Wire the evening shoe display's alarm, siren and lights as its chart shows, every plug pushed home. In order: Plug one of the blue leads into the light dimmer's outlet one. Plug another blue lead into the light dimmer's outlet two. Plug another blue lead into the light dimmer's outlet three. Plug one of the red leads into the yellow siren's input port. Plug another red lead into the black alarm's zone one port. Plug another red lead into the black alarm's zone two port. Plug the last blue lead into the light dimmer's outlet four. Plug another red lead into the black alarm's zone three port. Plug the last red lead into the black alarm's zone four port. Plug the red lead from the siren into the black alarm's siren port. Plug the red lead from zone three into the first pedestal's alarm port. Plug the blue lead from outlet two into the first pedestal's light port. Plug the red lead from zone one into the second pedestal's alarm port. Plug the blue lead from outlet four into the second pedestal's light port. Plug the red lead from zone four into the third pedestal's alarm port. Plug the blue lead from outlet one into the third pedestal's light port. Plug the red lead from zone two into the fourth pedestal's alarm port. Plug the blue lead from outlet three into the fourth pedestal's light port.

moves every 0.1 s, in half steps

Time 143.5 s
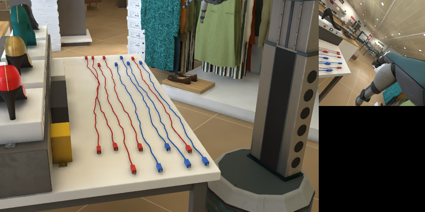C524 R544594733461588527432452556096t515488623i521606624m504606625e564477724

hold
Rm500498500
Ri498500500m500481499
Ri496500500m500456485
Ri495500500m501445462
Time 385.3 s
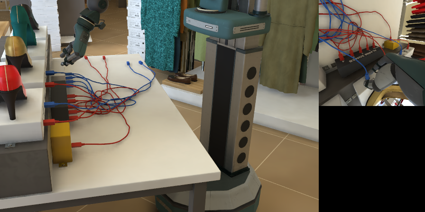C524 R416610595423561520520552417011t515528624i515565626m506543572e502503642

R511498608492524499500
R508508611492526499500m500501502
R506514610492526499500
R506516610491528501500
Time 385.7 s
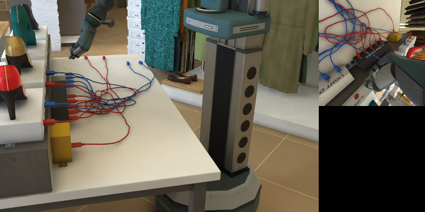C524 R418612618428563530503547412011t515528624i515565626m506543574e503496652

R506520612491530501500
R506524612491530501500
R506524612488532502500
R506526610488532502500
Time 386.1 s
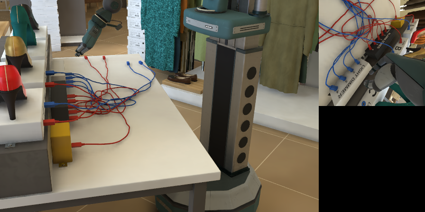C524 R420617642436565541482539410011t515528624i515565625m506544574e501494661

R506526610488532502500
R506526612488534504500
R506526612490534505500
R506526610490534505500
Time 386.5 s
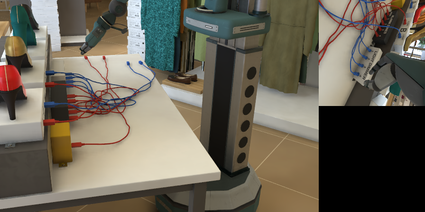C524 R422623666446568550458530414011t515528624i515565625m506544574e497495670

R506526610490534505500
R508526611490534505500
R506524612489534506500
R507526612489536506500
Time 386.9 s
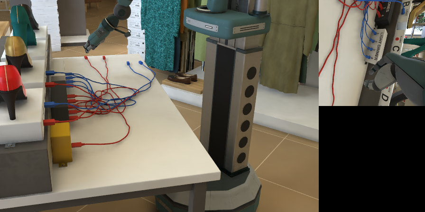C524 R424628689457571556436521426011t515528624i515565625m506544574e493499681

R507526612489534506500
R508526611491534507500
R508524611491534507500
R507524612491532507500
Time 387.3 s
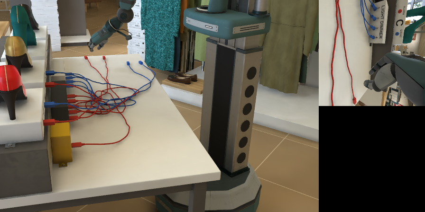C524 R426634713469574560418512444011t515528624i515565625m506544574e489504693

R507526612493532508500
R508528611493532508500
R511530609493530508500
R510532607495528507500
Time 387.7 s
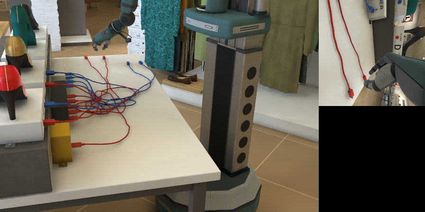C524 R428641736479576562407504464011t515528624i515565625m506544574e488511706

R508532589498522506500
R508530568498516506500
R506526545499512504500
R504520527499506502500
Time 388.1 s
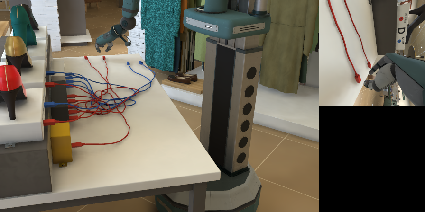C524 R430647749484576562403500475011t515528624i515565625m506544574e487519715

R502514516500504500500
R501508509
hold
hold
hold
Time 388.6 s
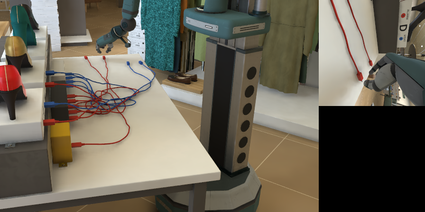C524 R430648751485577563403500476011t515528624i515565625m506544574e487521717

R503518499
R503534499497502501500
R501534498
R501526498
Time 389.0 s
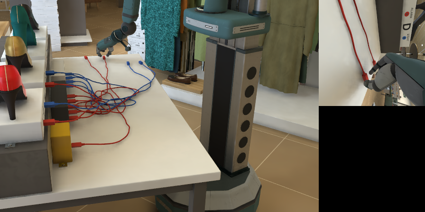C524 R430654750485577562403500477011t515528624i515565625m506544574e486525718

R501516498
R500508500
R500504500
hold
Rt501501500
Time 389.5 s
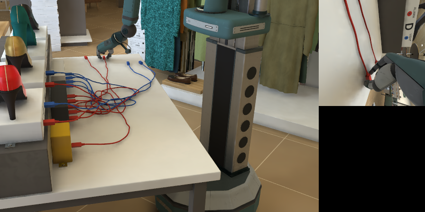C524 R430656750485577562403500477011t514529624i515565625m506544574e485528718

hold
Rt501504500i501495500
hold
Rt501504500i501494500
Rt500504500i501493499
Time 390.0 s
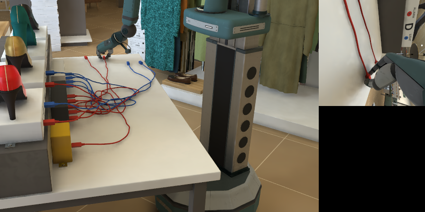C524 R430656750485577562403499477006t515532624i515562626m506544575e485528718

Ri501493499
Rt500504500i501493499
Rt500502499i500496499
Rt501508497i502490496m500500497
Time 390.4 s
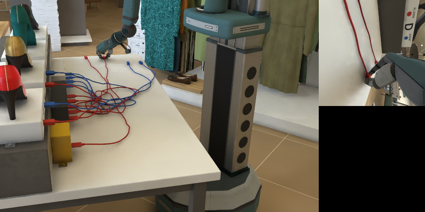C524 R430656750485577562403499477003t515534624i516559626m506544574e485528718

Rt502514495i503484494
Rt502516494i503483493m500500497
R502498501m500500497
R502482501m500500497
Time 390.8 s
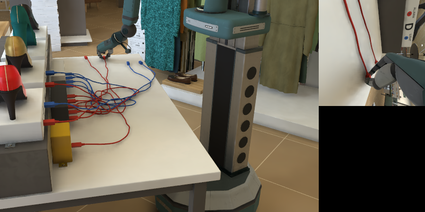C524 R430656750485577562403500477001t515535624i516557625m506544570e485527718

R501460498501498498500t501512496i502487495m500500497
R498440484501494496500t501507498i502492497m500500497
R496428466505488493500t501506499i501493498m500500497
R494426444507480492500m500500497
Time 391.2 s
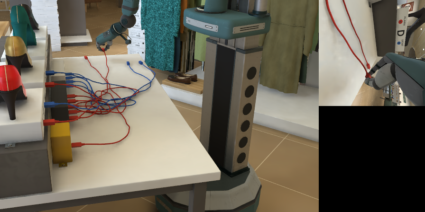C524 R430642745483576563405504470002t515534624i516558625m506544567e488516714

R492428426508476490500t501509498i501492498m500500497
R492436415509472488500t501511497i502490497m500500497
R492444411511468487500t501512496i502488496
R491454408511468487500t501513495i502486494m500501498
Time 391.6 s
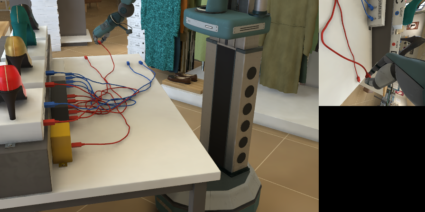C524 R428629727475573564414515451001t515535624i516558626m506544564e493502702

R491462408511468489500t502515495i502485494
R491470408511468489500i503484494
R491476408511468489500t502516494i503485494
R490480410511466489500
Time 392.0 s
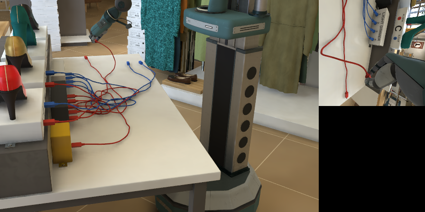C524 R426622708465569563430526433001t515535624i517557625m506545563e497495692

R492486411513466490500
R492488411512466492500t502514496i501486495
R492492411512468492500t502508498i500491497
R492494411512468492500t502507498i501493498
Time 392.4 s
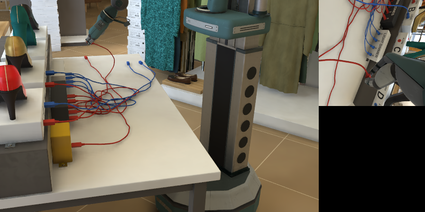C524 R424620689454566559451537421002t515535624i516558625m506545563e498493683

R492494411511466494500t502509497i502491497
R493494409511466494500t502511496i502489496
R495494410511466494500t501513496i501487495
R493494409511466494500t502514495i502486494
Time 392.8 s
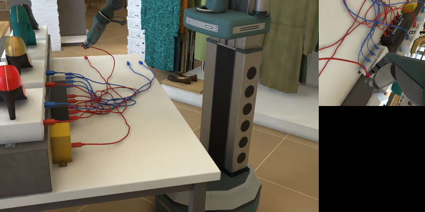C524 R422618670443563552474547415002t515535624i516557625m506545563e499492674

R491494408513466494500t502516495i502484494
R492494405513466494500
R493494403510466495500
R490494399510466495500
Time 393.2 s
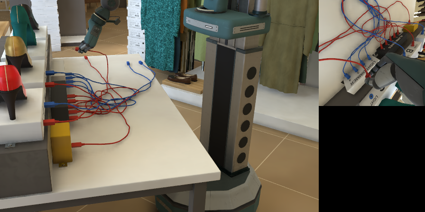C524 R419617649433561542498555417001t515535624i516558625m506545563e500493665

R484496397512466496500
R478498397510468497500
R470500400510472497500
R462506421507478498500
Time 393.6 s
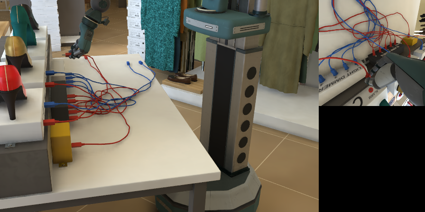C524 R413617628426560531518562423001t515535624i516558625m506545563e498498656

R458510449505486498500
R462508472503494499500
R474506485
R484504492t502513496i503487495
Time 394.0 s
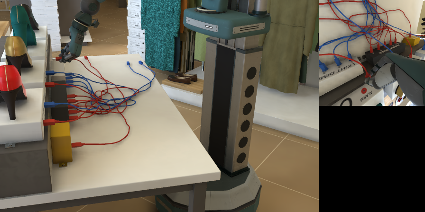C524 R406619623426560530521563426001t515535624i516558625m506545563e494505653

R491502496t502511496i502488496
Rt501506498i501493498
hold
R500500500
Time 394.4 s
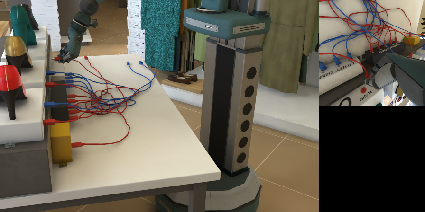C524 R405619622425560529521563425002t516535624i516558626m506545563e493506653

hold
hold
hold
R495504513501504498500
R489506523500508496500
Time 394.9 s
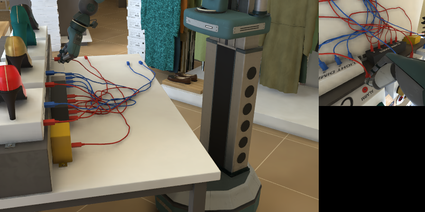C524 R404619624427560531520563425002t516535624i516558626m506545563e493506653

R488506525499508497500
R490504520499508497500
R493502512
R495500507
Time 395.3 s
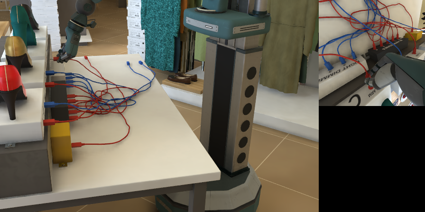C524 R402620628429562534518562424002t516535624i516558626m506545563e491508654

R499500504
hold
hold
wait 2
R496500499
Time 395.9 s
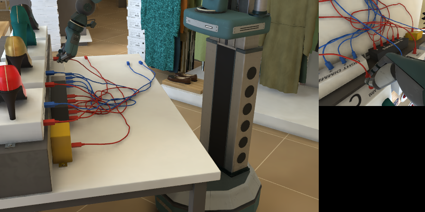C524 R402620628429562534518562424002t516535624i516558626m506545563e491508655

R493500497501500498500
R490500498
R488500497
R488500497
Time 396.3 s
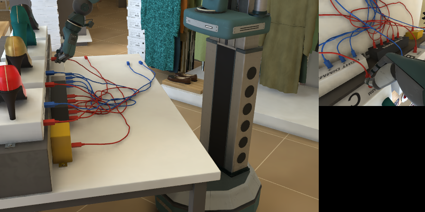C524 R400620627430562534519563424002t516535624i516558626m506545563e490509654

R488500497
R490498498500498500500
R492498499
hold
